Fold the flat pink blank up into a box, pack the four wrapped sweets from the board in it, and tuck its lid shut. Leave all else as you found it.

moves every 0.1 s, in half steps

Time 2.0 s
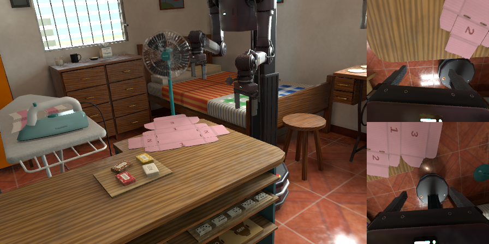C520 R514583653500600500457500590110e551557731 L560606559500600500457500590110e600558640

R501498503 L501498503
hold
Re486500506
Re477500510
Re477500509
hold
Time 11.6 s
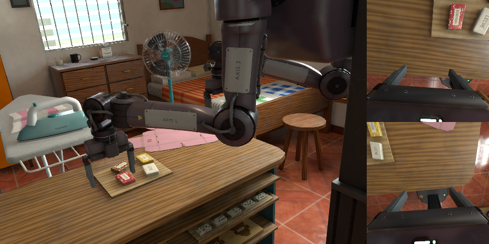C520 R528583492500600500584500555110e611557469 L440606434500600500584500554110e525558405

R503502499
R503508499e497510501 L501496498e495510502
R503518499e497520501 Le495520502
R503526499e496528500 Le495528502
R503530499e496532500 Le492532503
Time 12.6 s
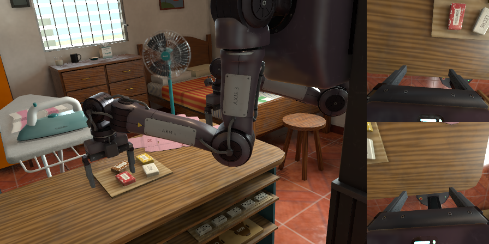C520 R527598492500600500584500555110e611570469 L440606434500600500584500554110e524571406

R502516501e497518501 Le493518501
R502508501 L503498499
hold
hold
hold
hold
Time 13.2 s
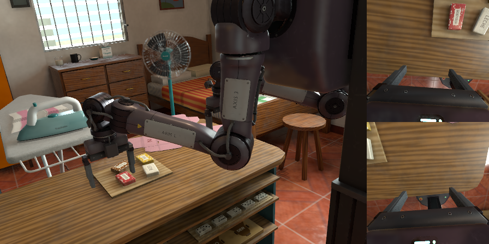C520 R527599492500600500584500555110e611572469 L440606434500600500584500554110e523573406

Le492500485
Le485500472
Le482498470
Le481496472
R503498499 Le477496475
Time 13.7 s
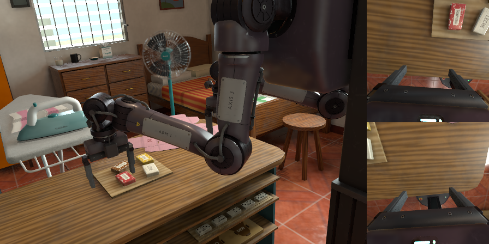C520 R527599492500600500584500555110e611572469 L440606434500600500584500554110e520573399

Le475494474
Le473494474
Le471492478
Le469490477
Le465488477
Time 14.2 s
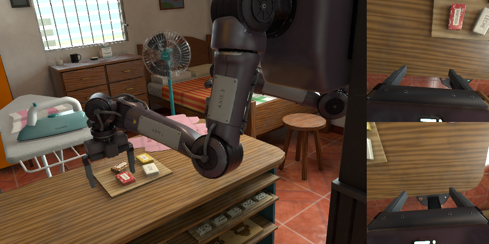C520 R527599492500600500584500555110e611572469 L440606434500600500584500554110e513571392

Le467488481
hold
hold
hold
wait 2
L500498500499500502500
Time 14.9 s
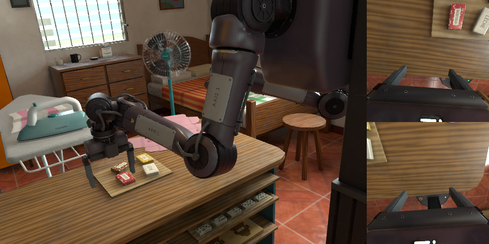C520 R527599492500600500584500555110e611572469 L440606434500600500584500554110e509569389

L495500502495500504500
L488502505491498509500e495500504
L484502510489498512500e500502509
L478500516489500517500e502502510
L471500525489500521500e500502509
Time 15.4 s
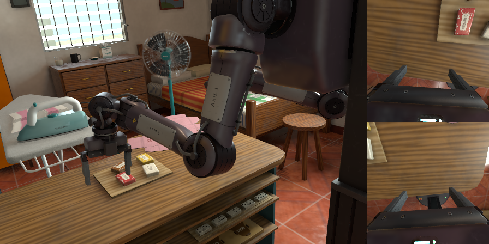C520 R527599492500600500584500555110e611572469 L434607437489599491583514554110e508569390

L469502538493500526500e501502512
L469502554499504529500e501502512
L474500572505506530500e502502513
L480498589514506530500e502502514
L493500605522510527500e502502514
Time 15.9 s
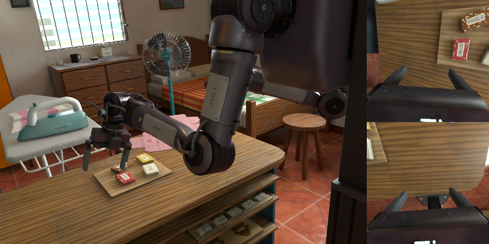C520 R527599492500600500584500555110e611572469 L427608456463593496578533552110e508570393

L509502616527512521500e502504513
L528502619533514515500e502504513
L544500618537514508500e504502514
L560502613537516499500e504502514
L570504602535516494500e502502513
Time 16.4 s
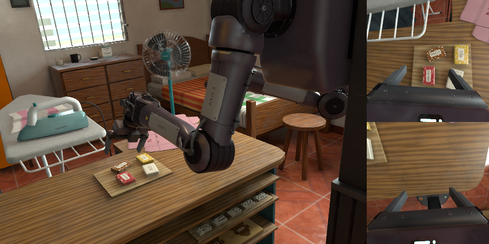C520 R527599492500600500584500555110e611572469 L438609487458586528583523551110e508570395

L576504587532514487500e503502511
L576502569526514484500e503502511
L570502552522512484500e502502510
L558502540516508486500e500502509
L542500524510506489500e500500509
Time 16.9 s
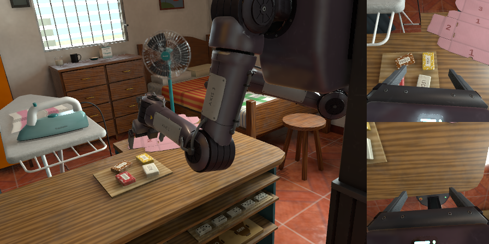C520 R527599492500600500584500555110e611573469 L456610503474583549589502545110e509571397

L523498512e501500507
L509498505501502498500e499500506
L503498499
hold
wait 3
L504496500
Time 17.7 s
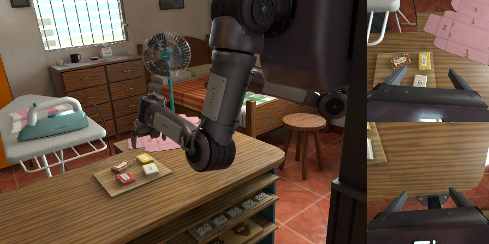C520 R527599492500600500584500555110e611572469 L457610504476583550590500544110e509571398

hold
hold
L504498497
hold
R503500499500500500460 L503498499500500500460
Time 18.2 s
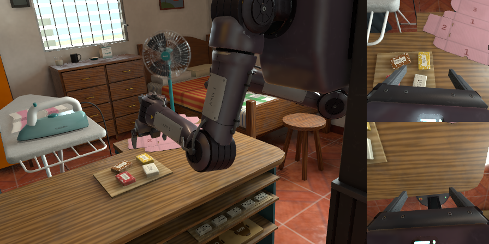C520 R527599492500600500584500555110e611572469 L458610504476583550590500544110e509571397

R505510525507504504460 L495504513502502501460
R507526560517510507460 L486514531502506501460
R507538590523514508500 L478522550501510503460
R509544604527514509460 L475526561503512504460
R510544607528516510460 L472526562503512504460
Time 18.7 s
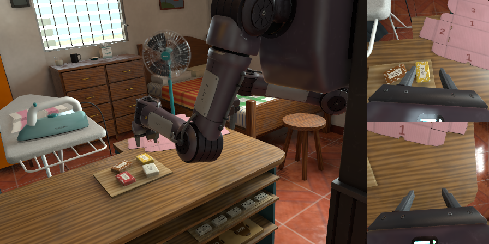C520 R529608512495598519589496545070e617572478 L452616516478582553593501537053e503569405

R510544605529516513460 L472526562503514504460
R512542606529516513460 L472526562505514503460
R512542606528516510460 L472528562505512503469
R510542605528516510466 L474528563503512504500
R510544605530516511500 L473528565503514504500
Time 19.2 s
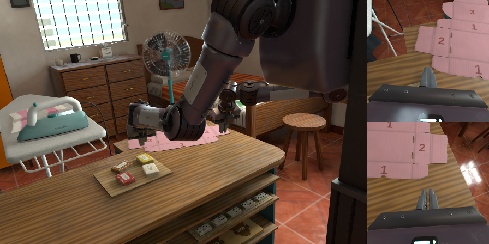C520 R532621541491589545595495529000e624568494 L444624533483580558597503525000e495562422

R512544601528516510500 L475530557503512504500
R511542596526514511500 L484534544504508502500
R508544567520510508500 L494534524502506501500
R502548530 L503532508
R498534504504502502500 L504520497
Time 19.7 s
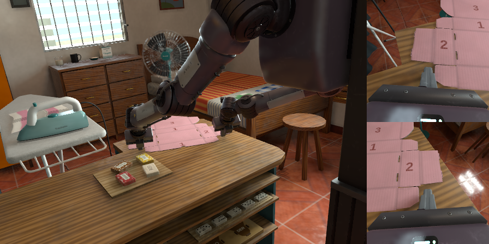C520 R533634560491579561598496519000e622564502 L441634542486579560598503519000e491551440

R497512496
L505496496
hold
hold
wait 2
R502498496
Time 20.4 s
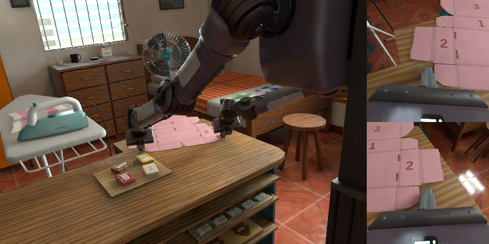C520 R533634560491579561598497519000e621564501 L441634542486579560598503519000e491551441

hold
hold
R495500497 L508498497
R487502495 L513500498
R483502493 L517500498
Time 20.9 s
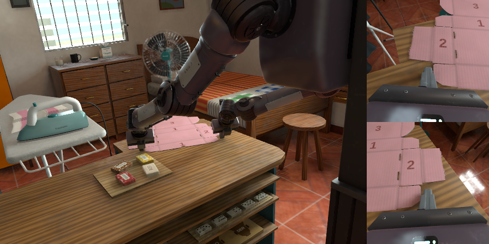C520 R531635559491579561598497519000e619564501 L442635542486579560598503519000e492552440

R491500495 L519498499
R507500499500496500500 L527498496500498500500
R529500504497494501500 L540498492500496500500
R556500509497494501500 L564498486498494499500
R571500510498492499500 L584498483496492498500
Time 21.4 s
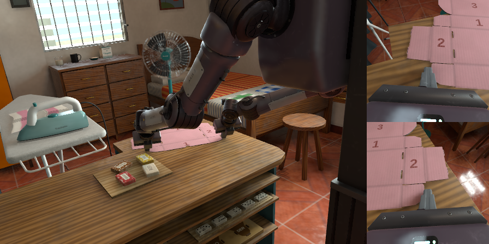C520 R536635559489579560597497522000e625564501 L450635540484579559597503522000e497560432

R578500502496490498500e573496498 L592498471496490500500
R575500490496488500500 L589498459496490500500
R569500473494490499500 L582500443496490498500
R562500460495490497500 L576500432495490497500
R555500452495490497500 L569500424495490497500
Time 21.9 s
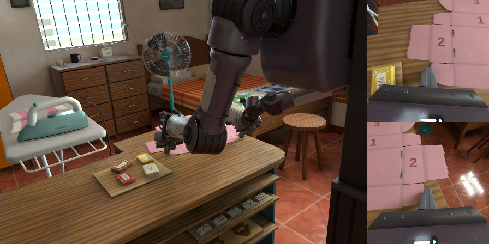C520 R556635555485582555595496532000e646562497 L472635528478582553595504532000e508570413

R550502447494490499500 L566500422495490497500
R549502445494490499500 L565502419495490497500
R548502444495490497500e551478488 L565502419496490495500
R549502442493490496500e549476492 L565502419496490495500
R548502444493490496500 L565500419495492497500
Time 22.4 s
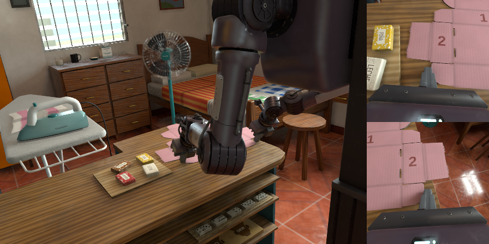C520 R569635541481585550591496540000e662557493 L489635506475585547591503541000e515571391

R548502444493490496500 L565500419495492497500
R547502441492492498500 L565502419493490496500
R547502441494492499500 L566502422493490496500
R546502443495490497500 L566502422496490495500
R544502442493490496500 L565502419496490495500
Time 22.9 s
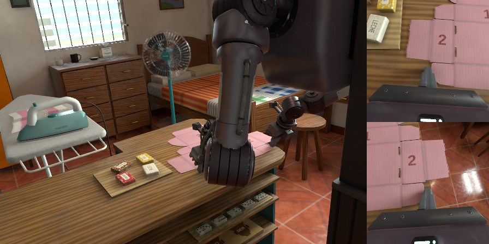C520 R582635526480588544587496548000e674548491 L505635484473588540587504549000e516567374

R543502439493490496500 L563502418496492495500
R534502434495490497500 L555500416495492497500
R524502429495492497500 L543500414495492497500e489470456
R503502425494494499500 L520502414496496495500e485462447
R485502420494496499500 L499502416497498496500
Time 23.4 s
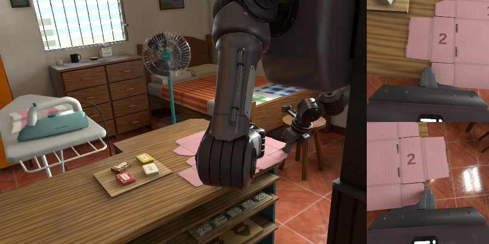C520 R590635509479590538583496555000e680542490 L517635461473590534583504556000e513559361

R470500423 L481502424497498496500
R463498433498500499500 L471500435
R468500449 L474500450
R476500465e474524498 L483500468
R486500479e486512502 L492500485
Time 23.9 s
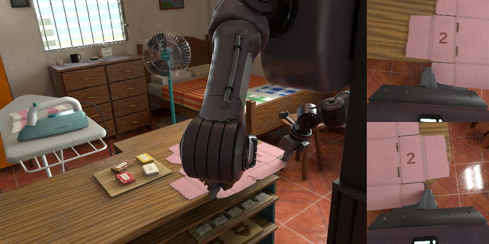C520 R583635494480591536583496556000e673551487 L510635445474591532582504557000e508547350

hold
hold
hold
L502500501
hold
R496500500e497492496 L502502501e503494504
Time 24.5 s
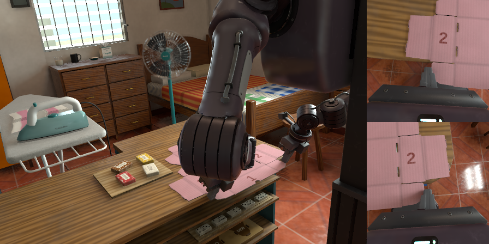C520 R583636493480591536583496556000e672552486 L510635444474591532582504557000e507546349

Re497484494 Le505488507
Re495480493 Le507484508
R496502498e493480492 Le509484509
Re491476491 Le511482510
Re491474491 Le510478512
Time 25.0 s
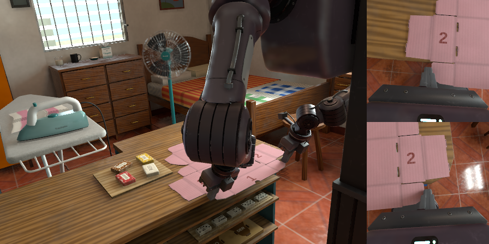C520 R583636493480591536583496556000e671546485 L510635444474591532582504557000e509541351

Re489472490 L504502502e511478513
Re488472489 Le510478515
Re488472489 Le510476515
Re485472490 Le512476515
R496500498e485474490 Le512476515
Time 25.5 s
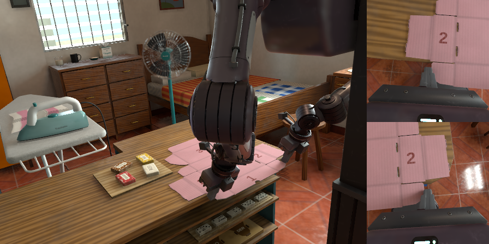C520 R583636493480591536583496556000e668538482 L510635444474591532582504557000e512534355

Re486476493 Le510478516
Re488478493 L502500501e508482515
Re488482493 Le507484513
R496498500e489484494 Le505486512
Re493488496 L504500502
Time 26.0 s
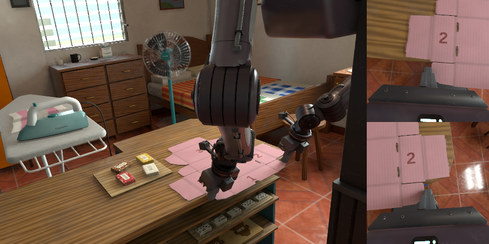C520 R583636493480591536583496556000e664533480 L510635444474591532582504556000e514529358

L504498502
R496498498
hold
hold
R496506507500498500500 L499508502498500499500
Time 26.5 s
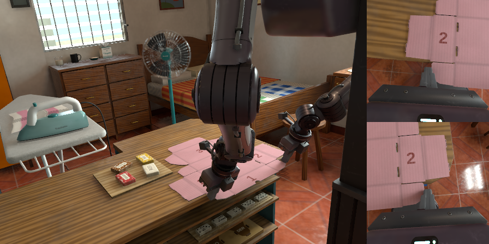C520 R583636493480591536583496556000e664532480 L510635444474591532582504557000e515529358

R495514513501496498500 L496516503497500501500
R495516513 L495518504496500503500
R495512509504500497500 L495514504498500504500
R495506502 L501508503
R494500495 L505500503
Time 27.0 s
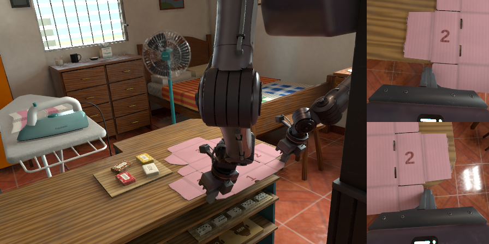C520 R582639496482591537582493557000e661534480 L509639445472591530582506557000e516531361

R495492493499500502500 L508492502
R493482492495500504500 L509482505502502496500
R491472491493498510500 L512472507507502490500
R488466489490498515500 L516466508510502485500
R482462486488500519500 L521464511512500481500
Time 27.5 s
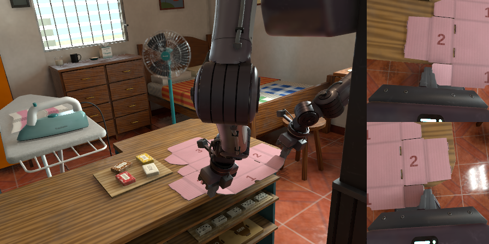C520 R580633495475591532582502557000e665531481 L510633446479592534582498557000e514528358

R476462481487500520500 L526462516514500482500
R469462477489500517500 L532462521513502484500
R463466472491500513500 L538466527509502487500
R455474474494500508500 L540476532506500492500
R453484473e474514493 L539486534
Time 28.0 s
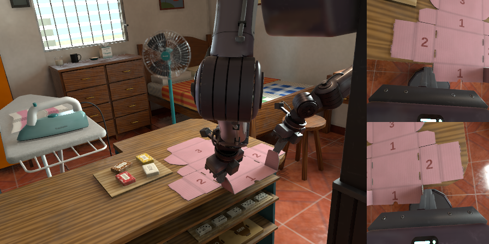C520 R571625489465590525581516556000e668529480 L519625453489590542581484556000e514526355

R458496473501500498500 L540496532500500500500
R462508473 L540506528498500504500
R468516474502500496500 L535514523498500504500
R471520478504500497500 L530520520498500504500
R476526481504500497500 L526528516498500504500
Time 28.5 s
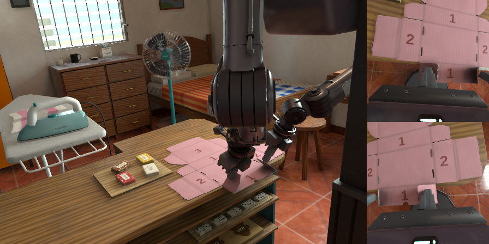C520 R561628482467590527582513556000e658535477 L529629460486591540582488556000e521532362

R482530484502500496500 L520532513498500504500
R488528489502500496500 L514528507495502504500
R492520494504500497500 L509520505
R497510496 L504510500499500502500
R503500499 L501500498
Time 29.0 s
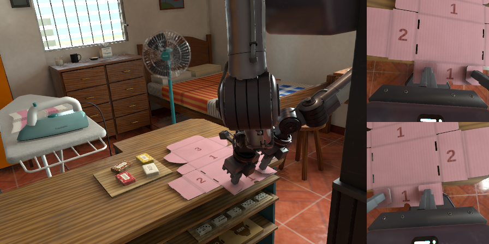C520 R559634480469591529582509557000e651539474 L531634461484591538582491556000e525535367

R507480504497500501500 L496480495501500498500
R514462507 L488462489502500496500
R526456516499500502500 L475456483e472478467
R533460527 L465460477e467476469
R533474553500500496500 L439474486497500501500
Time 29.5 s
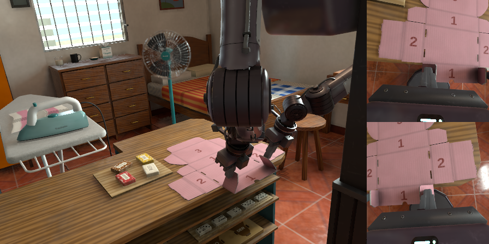C520 R565624485469591528582511557000e660535477 L525625458485591538582490556000e519531361

R523488577497500492500 L419488503491500500500
R506502591493498487500 L411500523485500499500
R495510595490498485500e476510512 L412510535482500495500
R487516593486500484500e453524507 L417516542480502492500
R482518590484500483500 L422518545478502491500
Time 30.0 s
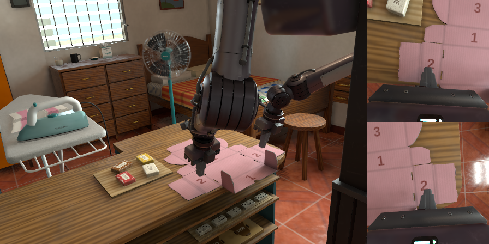C520 R565627511481596519582505556000e657535481 L501627466489597524582495557000e515535369

R482518586484498483500 L424520546478500491500
R481518583484498483500 L426520547480500492500
R481520583482498482500 L428520546480502492500
R482522577484498483500 L435520543481502490500
R487530550487500486500 L456528529482502491500
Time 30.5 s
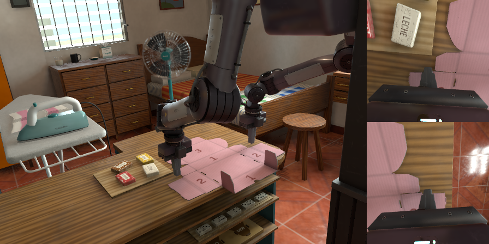C520 R560633533496600504582501557000e631541488 L481633479498600505582499557000e513543398

R495534522489500490500 L479532514488500493500
R502520505494500495500 L496520500493500496500
L502504496
hold
hold
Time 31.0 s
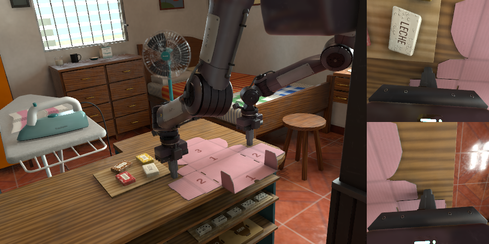C520 R559636535500600500582501557000e623539492 L480636480500600500583500556000e510542407

R488500493505498496500 L512502507495498504500
R472496490506498492500 L521498516494498508500
R472498490 L526500518496500507500
R489500494 L519500512
R498500495 L516494508504500497500
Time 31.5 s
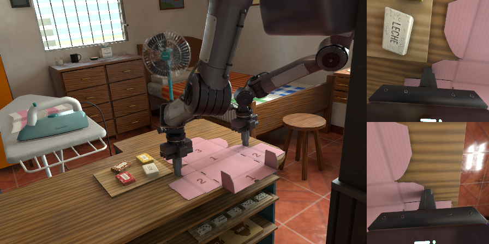C520 R555636534504600502582496558000e619539492 L483636483496600496582506557000e510542409

R500500496500500500500 L512484507506500492500
L513476509512500486500
L514472507514502482500
L516470508515502481500
L520470513516500479500
